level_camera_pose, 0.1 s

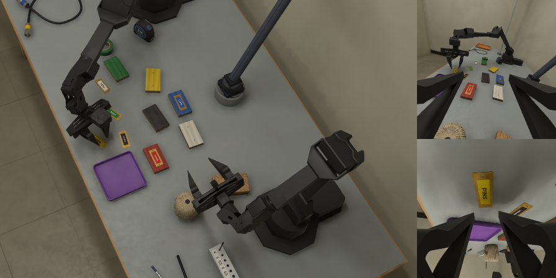R -161 1568 805, 41 85 -33, 64 -1 77, 35. L 132 1394 640, -51 16 84, 83 -16 54, 66. Camera 1603, 10 88 46, 99 -11 0
R460892451541585467564499577035 L533848410449516584583484554066

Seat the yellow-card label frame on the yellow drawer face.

R460892451542585467563499577035
